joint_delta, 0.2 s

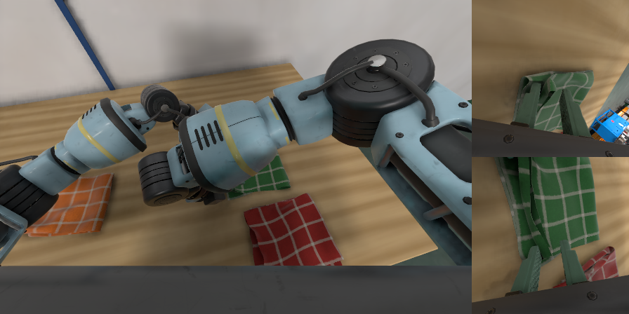R joints 122 -11 -114 95 80 -104 90, 421 4 837, 35 -55 -76, 15 -77 62, 27. L joints 84 29 -61 92 -99 65 65, 551 31 838, 8 -64 -76, 23 -73 64, 27. Torso joints 384. Base. Head 0 55. Camera 195 0 1275, 57 0 -82, 0 -100 0

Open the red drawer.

R494486501474498500488500 L499515506512509505496500 B500500500
